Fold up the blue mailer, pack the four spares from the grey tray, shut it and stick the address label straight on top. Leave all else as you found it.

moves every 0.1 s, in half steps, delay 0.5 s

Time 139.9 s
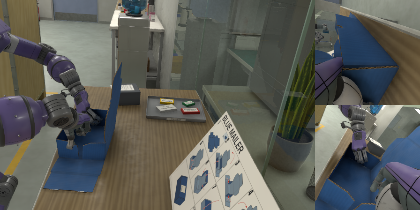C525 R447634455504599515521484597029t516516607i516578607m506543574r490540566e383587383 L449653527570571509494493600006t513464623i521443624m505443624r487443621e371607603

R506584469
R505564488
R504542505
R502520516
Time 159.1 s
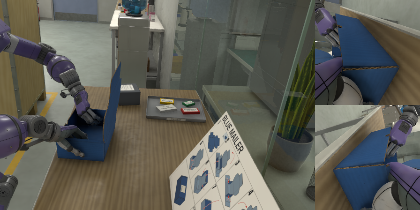C525 R447652466567574498503500600009t514534623i521559623m504558624r487557621e376601383 L449653527570571509494493600006t513464623i521443624m505443624r488443622e370607603

R499528502507492494500
R499528502505494495500
R501528502492506494500
R501530502492506494500
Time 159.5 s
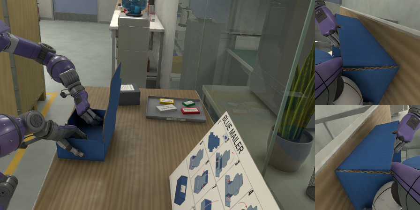C525 R447653466570570487511508599007t512535623i521557623m504557624r487557621e376606385 L449653527570571509494493600006t513464623i521443624m505443624r488443622e370607603

R500528500504494493500
R500524500506494492500t504510497
R502520499498502492500
R502518499
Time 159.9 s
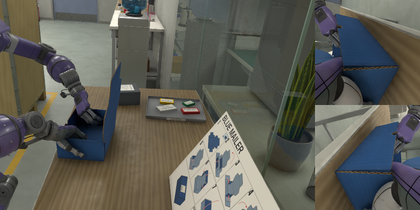C525 R447653467569571489509506599009t512533623i521557624m504557624r487556621e376606385 L449653527570571509494493600006t513464623i521443624m505443624r488443622e370607603

R502518499496502493500
R502518499498502492500
hold
Rm500499499
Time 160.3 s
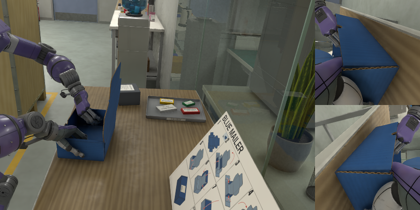C525 R447653467569572490509505599009t512532623i521557624m504557624r487556621e376606385 L449653527570571509494493600006t513464623i521443624m505443624r488443622e370607603

Rt504511497
R500512500501496496500t505522492i499493497m500496498
R499502498505492496500t506532485i499487494m500493496r501498499
R499496498510488499500
